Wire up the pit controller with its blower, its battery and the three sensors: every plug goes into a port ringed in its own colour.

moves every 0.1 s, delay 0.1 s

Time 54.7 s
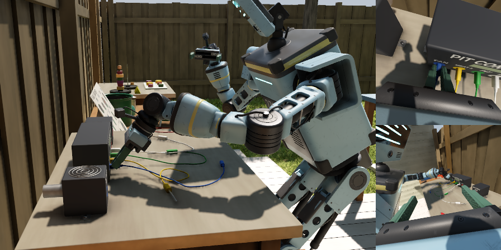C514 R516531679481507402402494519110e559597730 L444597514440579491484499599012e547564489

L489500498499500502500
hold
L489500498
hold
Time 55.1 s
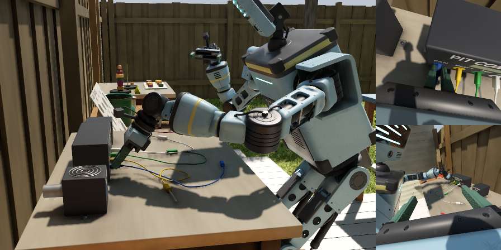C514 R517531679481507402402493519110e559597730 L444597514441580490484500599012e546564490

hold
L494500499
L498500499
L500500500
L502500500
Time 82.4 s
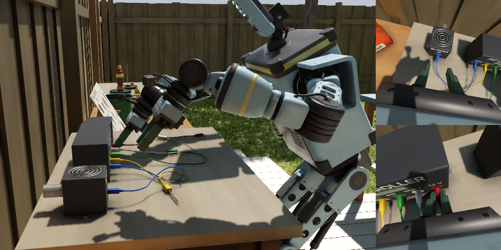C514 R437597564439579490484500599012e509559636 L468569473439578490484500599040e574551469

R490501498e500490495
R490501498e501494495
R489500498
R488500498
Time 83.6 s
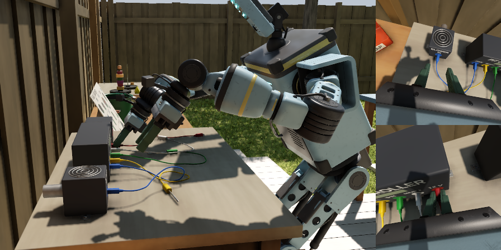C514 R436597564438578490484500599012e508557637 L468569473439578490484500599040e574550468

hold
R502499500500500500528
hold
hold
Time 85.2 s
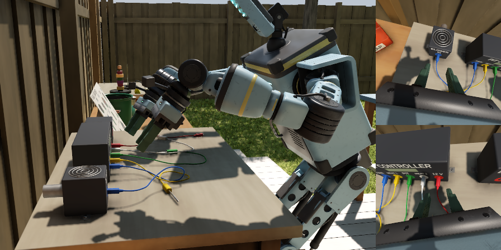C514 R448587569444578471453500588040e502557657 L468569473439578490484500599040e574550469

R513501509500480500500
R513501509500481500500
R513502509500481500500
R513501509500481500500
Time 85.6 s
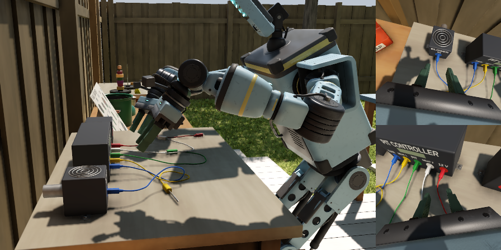C514 R454588573457578455427499569040e502560671 L468569473439578490484500599040e574550469

R513501509499480500500
R513502510499480500500
R513502510500481500500
R514501510500481500500
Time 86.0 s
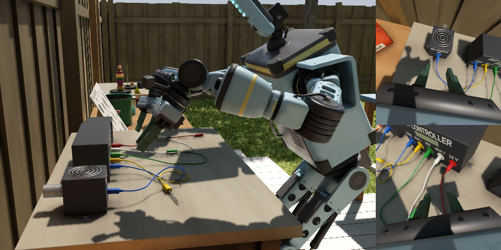C514 R459589577470578445412500548040e502562678 L468569473439578490484500599040e574550469

R514501510500481500500
R513502511500481500500
R514502511500480500500
R514502511500480500500
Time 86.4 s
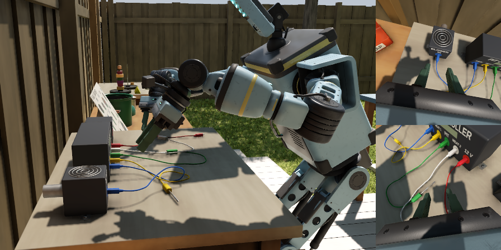C514 R466590582489578438402500517040e504564685 L468569473439578490484500599040e574550469

R514501510500481500500
R514501511500481500500
R514502511500481500500
R514502512500480500500
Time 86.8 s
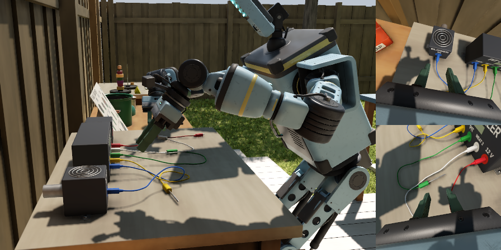C514 R472590587507578438401500489040e504565688 L468569473439578490484500599040e574550469

R514502512500480500500
R513502512500481500500
R514502512500481500500
R514501512500480501500
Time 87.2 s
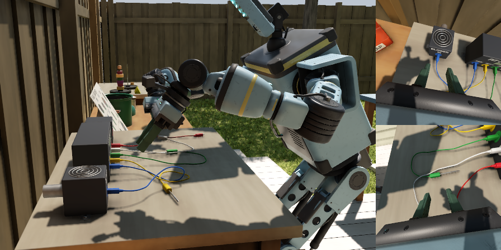C514 R477591591522578442407500464040e505566688 L468569473439578490484500599040e574550469

R514502513500480501500
R513502513500481500500
R513502513500481500500
R513501513500481500500
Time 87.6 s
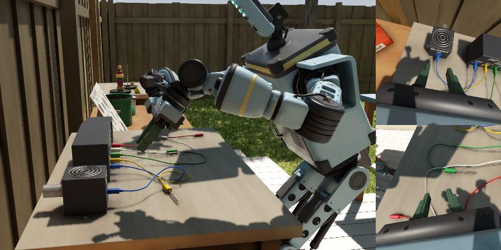C514 R483592597538578450421499439040e505566688 L468569473439578490484500599040e574550469

R514501513500481500500
R513502513501481500500
R513502513501481500500
R513502514500480500500
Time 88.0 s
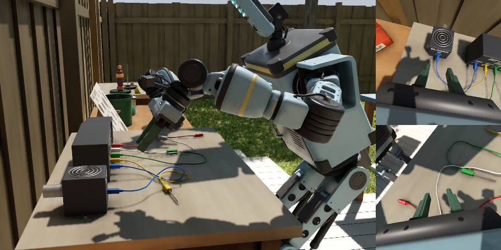C514 R490592603552578466445500417040e504565685 L468569473439578490484500599040e574550469

R512502514500480500500
R512502514500481500500e498492499
R512502514500481500500e496484501
R512501514500481501500e496480502
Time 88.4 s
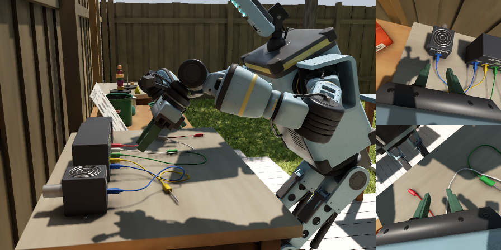C514 R494593609559578480468500405040e504564685 L468569473439578490484500599040e574550469

R512501514500481501500e496479501
R512501514500481500500e497479501
R511502514500481500500e497480499
R511501514500480500500e497478497
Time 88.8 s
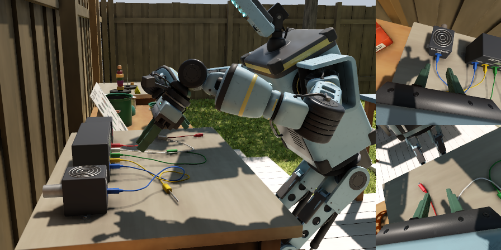C514 R500594616562579499499500400040e502553685 L468569473439578490484500599040e574550469

R511502514500480500500e498478498
R510502513500481500500e499479498
R509501512500483500500e499481497
R508501510500486500500e500482498
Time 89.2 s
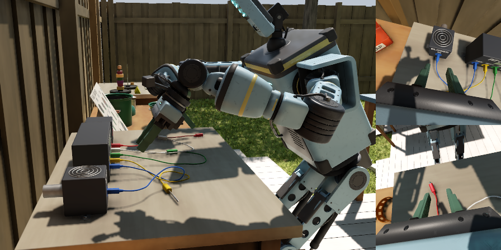C514 R504595621560579515524500403040e501547684 L468569473439578490484500599040e574550469

R506501507500490500500e500488498
R503500505500494500500e500493499
R501501502500497500500e500496499
R500500501
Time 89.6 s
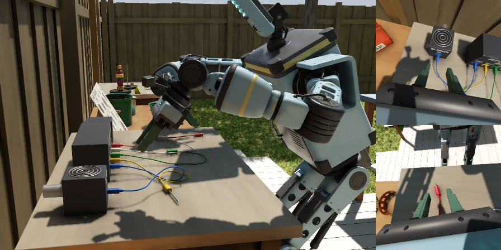C514 R506595624558578523537500407040e501541684 L468569473439578490484500599040e574550469

hold
R500500500
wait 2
R503504502500499500484
R507509504500498500500
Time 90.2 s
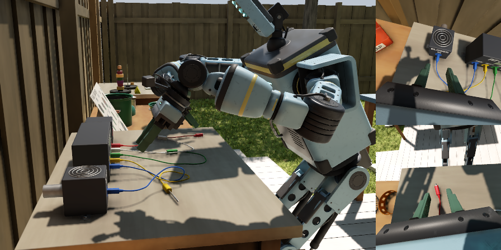C514 R506595624557579523537500407039e501541684 L468569473439578490484500599040e574550469

R511516508500496500500
R512521510500496500500
R508521507500497500500
R504517502
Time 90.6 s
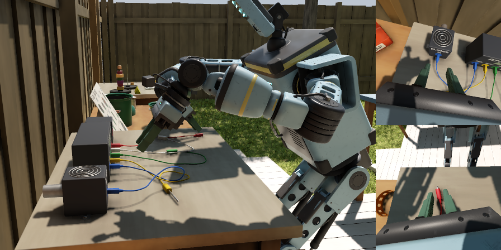C514 R510602628556578526542500409024e502545686 L468569473439578490484500599040e574550469

R501512500
R500507500
hold
R500503500500500500476
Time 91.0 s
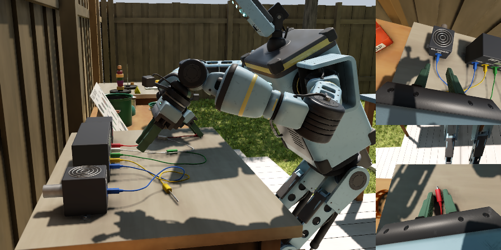C514 R511606628556578526543500410024e501546686 L468569473439578490484500599040e574550469

hold
hold
hold
hold
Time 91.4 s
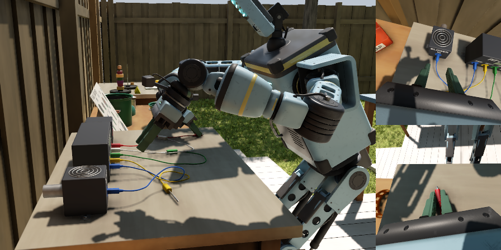C514 R510606628556578527543500410012e501546686 L468569474439578490484500599040e574550469

R501503498
hold
hold
R500498498
R498490498
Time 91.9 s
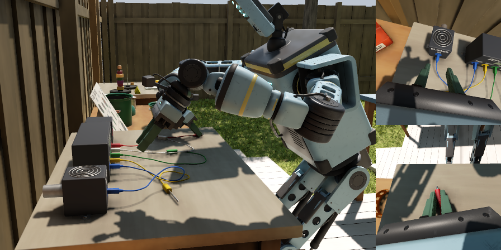C514 R510606628556578527543500410012e501546686 L468569473439578490484500599040e574550469

R495475498e500485500
R493465498500502500500e500479499
R490465496500507500500
R487472495500512500500
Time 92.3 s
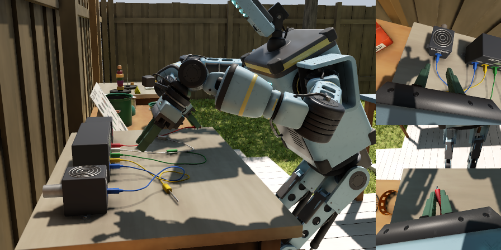C514 R508595627557579525541500409012e501541686 L468569473439578490484500599040e574550469

R487483495500516500500
R488494495500519499500
R489499494500520499500
R488500493500520500500
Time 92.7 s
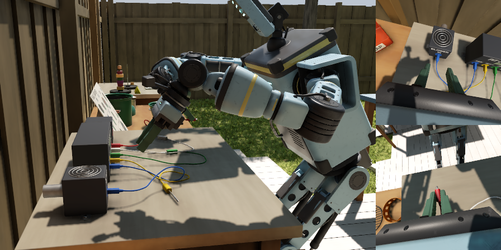C514 R503589625561578510517500401012e502538689 L468569473439578490484500599040e574550469

R488500494500520500500e502498509
R488499494500520500500
R488499494500519500500
R487499494500519500500
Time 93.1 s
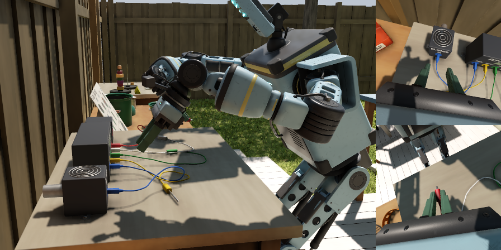C514 R498589622561578492487500401012e503538693 L468569473439578490484500599040e574551469

R487500494500520500500
R487499494500520500500
R487499495500520499500
R487499495500520499500
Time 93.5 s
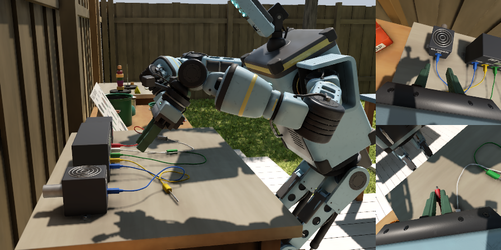C514 R492589619556578474459500409012e504539697 L468569473439578490484500599040e574550469

R486500495500520500500e503496509
R486500494500519500500
R486499495500519500500
R486499495500520500500
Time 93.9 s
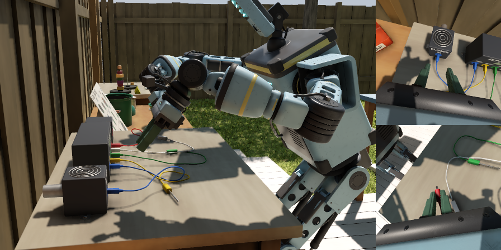C514 R486588617547578459434500425012e506538701 L468569473439578490484500599040e574550469

R486499495500520500500
R486499495500519500500
R485499495500519500500
R485499496500520500500
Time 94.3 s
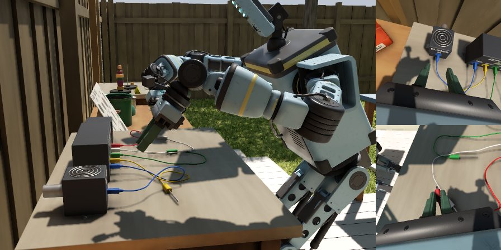C514 R480588615533578447415500447012e508538706 L468569473439578490484500599040e574550469

R485500496500520500500e504493507
R486500496500520500500
R485499496500520500500
R485499497500520499500
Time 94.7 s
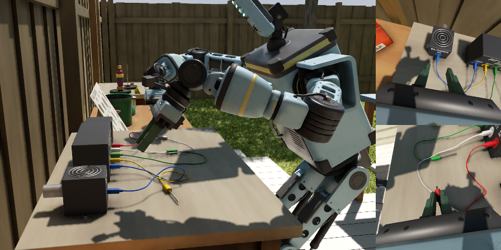C514 R474588613516578440403500474012e510535709 L468569473439578490484500599040e574550469

R485499497500519500500
R485500497500519500500
R485500497500520500500
R485499497500520500500e501484496
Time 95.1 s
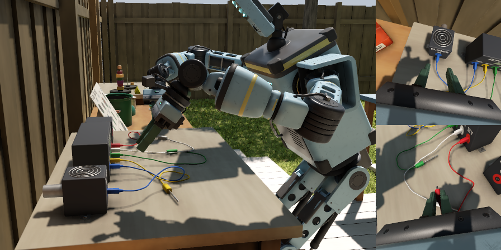C514 R466588612495578438400500507012e511531710 L468569473439578490484500599040e574550469

R485499497500520500500e501481494
R486500497500519499500e500479490
R486500497500519499500e500478488
R486500498501520499500e500478486
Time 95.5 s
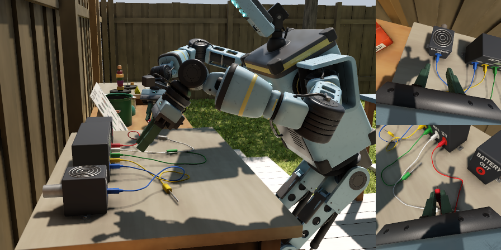C514 R461587611480578440405500532012e511525707 L468569473439578490484500599040e574550469

R486500499501520500500e499485487
R485499499500520500500e498492489
R485500499500520499500e497495489
R486500499500520499500e496495486
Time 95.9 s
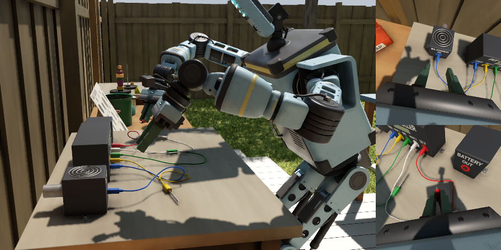C514 R454587610464578449419500558012e511518702 L468569473439578490484500599040e574551469

R486500499500520500500e495501488
R486500500500521500500e494504487
R486500500500521499500e494502484
R486499500500520499500
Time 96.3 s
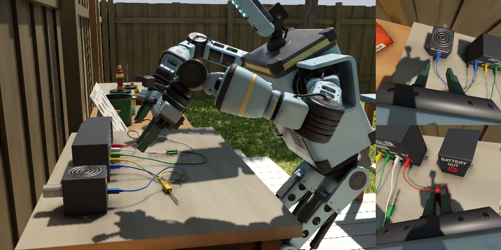C514 R448587610450578462439500579012e509518697 L468569473439578490484500599040e574550469

R487499499500520500500
R487500500500520500500
R487501500501520500500
R486504500501519500500
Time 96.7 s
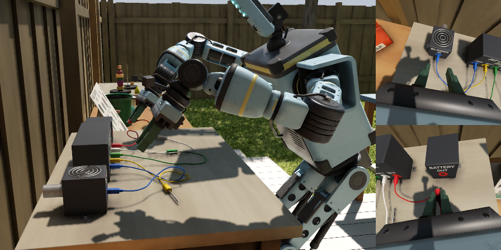C514 R443587610442578478465500594012e506518689 L468569473439578490484500599040e574550469

R484515498500515500500
R482525497500509500500e493514478
R485524498500504500500
R491515498
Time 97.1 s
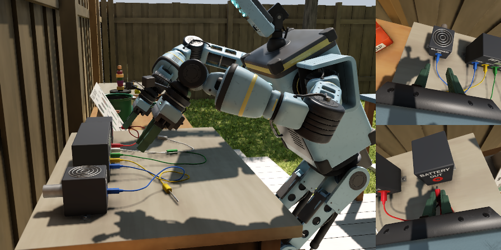C514 R435594609438578490483500599012e504522679 L468569473439578490484500599040e574551469

R497508499500500500500
R500503500
hold
hold
hold
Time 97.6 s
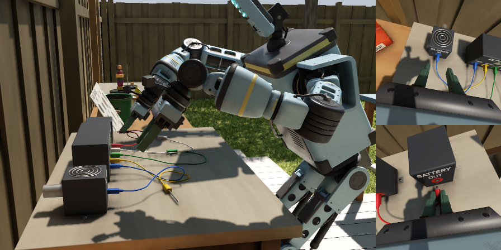C514 R434597609438578490484500599012e503524677 L468569473439578490484500599040e574551469

R496501501
R492501502
R491502501
R493501500
R494500499
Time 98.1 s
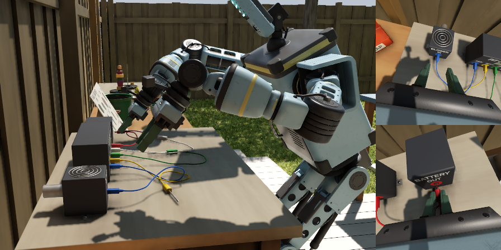C514 R431597609438578490484500599012e502526676 L468569473439578490484500599040e574551469

R494500499
R494500499
R493500499
hold
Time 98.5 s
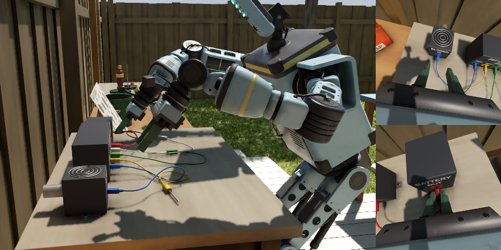C514 R430597609439578490484500599012e502527675 L468569473439578490484500599040e574551469

R495500500
hold
hold
R493500500
R491500499
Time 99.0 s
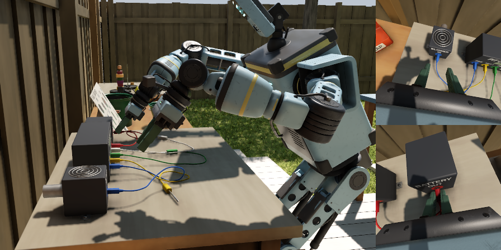C514 R429597609439579490483500599012e502527675 L468569473439578490484500599040e574551469

R489500499
R489501499
R490500499
R489500499
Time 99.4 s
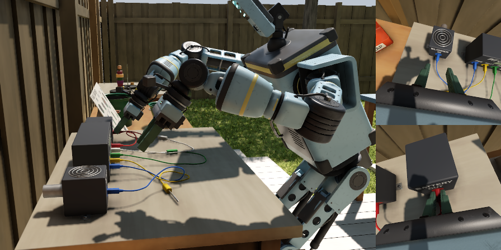C514 R428597608440579490483500599012e502528674 L469569473439578490484500599040e574551469

hold
R489500499
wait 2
R493500499
R498500500
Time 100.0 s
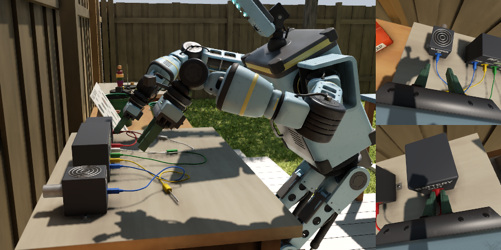C514 R428597608440579490483500599012e502528674 L469569473439578490484500599040e574551469

R500500500
R502500500
hold
hold
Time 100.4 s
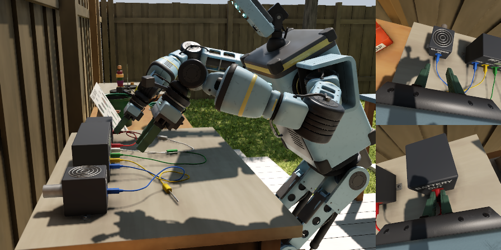C514 R428597608438578490484500599012e502528675 L468569473439578490484500599040e574551469

R502499500500500500528
hold
hold
hold
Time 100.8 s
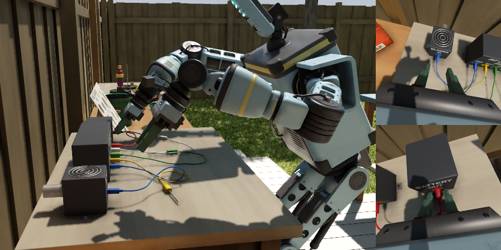C514 R428597608438578490484500599034e502527675 L468569473439578490484500599040e574551469

hold
hold
hold
R502496501
R505492501
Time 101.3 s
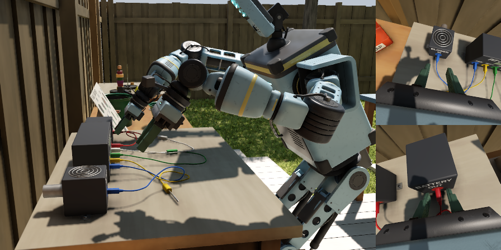C514 R429596609438578490484500599040e502527675 L468569473439578490484500599040e574551469

R509483501e504485505
R514476502e506479508
R520469503
R524466504
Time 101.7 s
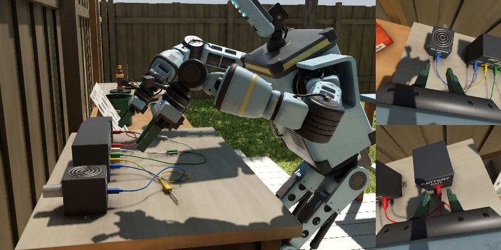C514 R434587609438578490484500599040e504519679 L468569473439578490484500599040e574550469

R527465505
R529465505
R526469504e512477512
R521475503e511481509
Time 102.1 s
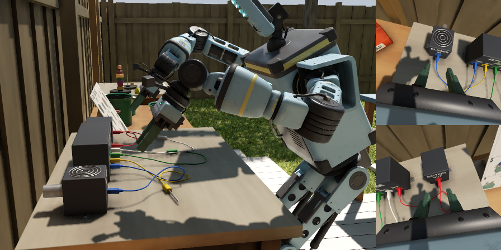C514 R445574611438578490484500599040e508511685 L468569473439578490484500599040e574550469

R514483502e508487506
R508491502
R504495501
hold
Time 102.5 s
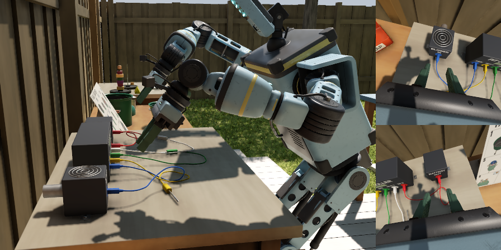C514 R450567612438578490484500599040e512505688 L468569473439578490484500599040e574550469

hold
hold
hold
hold
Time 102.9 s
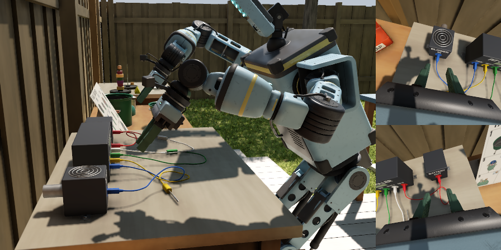C514 R451567612438578490484500599040e512505688 L468569473439578490484500599040e574550469

hold
hold
hold
hold
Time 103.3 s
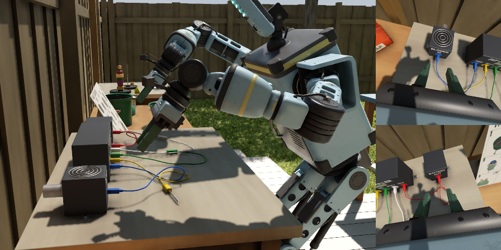C514 R451567612438578490484500599040e512505688 L468569473439578490484500599040e574550469

done
